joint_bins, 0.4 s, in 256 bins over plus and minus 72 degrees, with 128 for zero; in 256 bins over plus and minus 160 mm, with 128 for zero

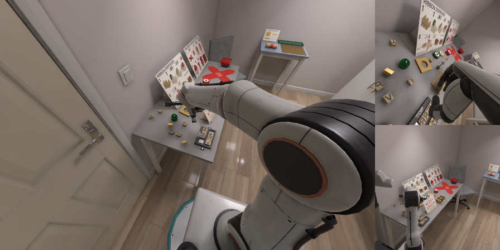R joints -41 9 113 -54 42 45, 541 314 150, 3 -17 -99, 98 22 0, 17, tips 24 40 154, 24 94 157, 9 61 105, -14 57 94, -30 55 85. Torso joints 460. Base. Camera 13 183 721, 60 21 -77, 33 -95 0

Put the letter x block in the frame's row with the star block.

128 133 117 161 113 70 32 128 128 128 128 128 128 128 128 128 128 128 128 128 128 128 128 128 128 128
